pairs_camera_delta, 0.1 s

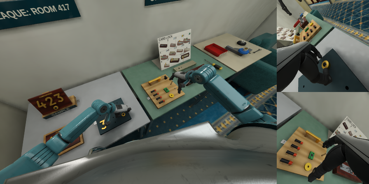R 247 -48 623, 0 57 82, -25 -80 55, 96, tips 15 -12 123, 21 106 124, 4 106 125. L -108 163 671, -2 58 82, -88 38 -29, 24, tips 16 -20 107, 16 -74 107, 7 -44 74. Base. Camera 675, 0 -57 -82

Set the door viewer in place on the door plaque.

R: position x=+0 y=+0 z=+0 | L: position x=-1 y=+0 z=+0 rotation rx=+0.3 ry=+0.2 rz=-0.2 grip=+1 thumb thumb_x=+0 thumb_y=+0 thumb_z=+0 index index_x=+0 index_y=+0 index_z=+0 middle middle_x=+0 middle_y=+0 middle_z=+0 | base forward=+0 left=+0 turn_left=+0.0
